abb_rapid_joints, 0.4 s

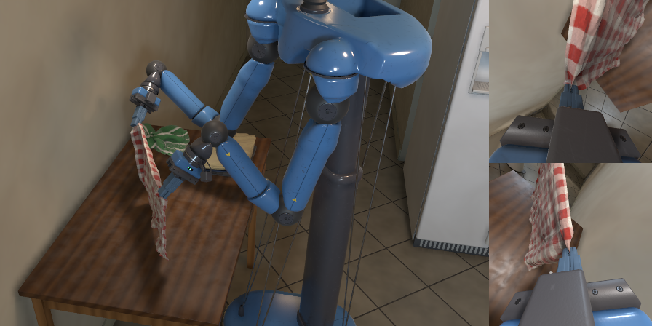R joints 43 17 111 66 -115 -112, 494 -350 1152, 50 67 -55, 74 0 67, 2. L joints -27 7 137 -18 -104 -74, 493 81 1154, 67 0 -74, -74 0 -67, 2. Torso joints 776. Base. Camera 721 1301 2041, -30 -79 -54, -94 34 3
T_ROB_R: MoveAbsJ [43.0,17.4,111.4,65.8,-114.7,-111.9], vmax, fine, tool0;
T_ROB_R: g_MoveTo 2.4;
T_ROB_L: MoveAbsJ [-27.0,6.7,137.4,-18.4,-104.4,-74.2], vmax, fine, tool0;
T_ROB_L: g_MoveTo 1.7;
Set_torso [776.0];
Set_base [0.0,0.0,0.0];

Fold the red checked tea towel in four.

T_ROB_R: MoveAbsJ [43.6,14.7,117.2,61.1,-114.1,-111.6], vmax, fine, tool0;
T_ROB_R: g_MoveTo 2.6;
T_ROB_L: MoveAbsJ [-29.2,4.3,138.0,-19.7,-103.2,-72.3], vmax, fine, tool0;
T_ROB_L: g_MoveTo 0.8;
Set_base [-0.1,0.1,0.0];
